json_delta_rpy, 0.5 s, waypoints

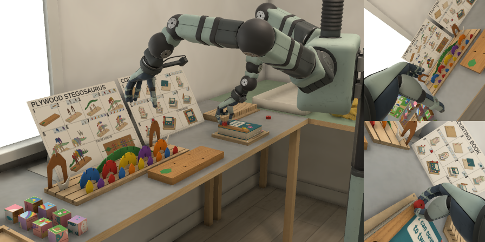R 492 -307 71, -1 1 -100, 100 4 -1, 18, tips 12 24 104, 21 54 106, 5 54 105, -8 34 54. L 530 372 325, 0 1 -100, -91 41 1, 81, tips 13 10 103, 18 -89 104, 3 -89 105, -11 -90 102. Base. Camera -111 1612 694, 37 -88 -30, -92 -39 0

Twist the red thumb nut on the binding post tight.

{"right": {"position": {"x": 0.1, "y": 0.3, "z": 0.6}, "rotation": {"roll": -0.4, "pitch": -0.2, "yaw": -15.6}, "grip": 0.03, "thumb": {"thumb_x": 3.0, "thumb_y": 22.0, "thumb_z": -8.0}, "index": {"index_x": -2.2, "index_y": -12.8, "index_z": -3.9}, "middle": {"middle_x": -0.7, "middle_y": -9.8, "middle_z": -5.0}, "ring": {"ring_x": 0.0, "ring_y": 0.0, "ring_z": -3.5}}, "left": {"position": {"x": 0.0, "y": 0.3, "z": -0.1}}, "base": {"forward": 0.0, "left": 0.1, "turn_left": 0.0}}
